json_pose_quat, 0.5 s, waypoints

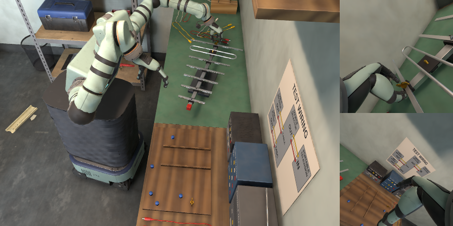R 483 -265 454, 0 0 -100, 100 0 0, 81, tips 13 -10 103, 18 89 104, 3 90 105. L 594 503 123, 5 2 -100, -100 3 -5, 15, tips 13 -20 104, 13 -59 106, 5 -37 61. Base. Camera 767 -949 1134, -20 62 -76, 95 30 -1
{"right": {"position": [0.483, -0.265, 0.454], "rotation": [0.002, -0.708, -0.706, 0.001], "gripper": 0.081, "thumb": [0.013, -0.010, 0.103], "index": [0.018, 0.089, 0.104], "middle": [0.003, 0.090, 0.105]}, "left": {"position": [0.594, 0.503, 0.123], "rotation": [0.027, -0.695, 0.719, -0.011], "gripper": 0.015, "thumb": [0.013, -0.020, 0.104], "index": [0.013, -0.059, 0.106], "middle": [0.005, -0.037, 0.061]}, "base": [0.000, 0.000, 0.000]}

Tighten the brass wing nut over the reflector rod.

{"right": {"position": [0.484, -0.265, 0.453], "rotation": [0.002, -0.708, -0.706, 0.000]}, "left": {"position": [0.582, 0.482, 0.123], "rotation": [0.002, -0.705, 0.710, 0.002], "thumb": [0.013, -0.020, 0.105], "index": [0.013, -0.058, 0.106], "middle": [0.005, -0.037, 0.062]}}
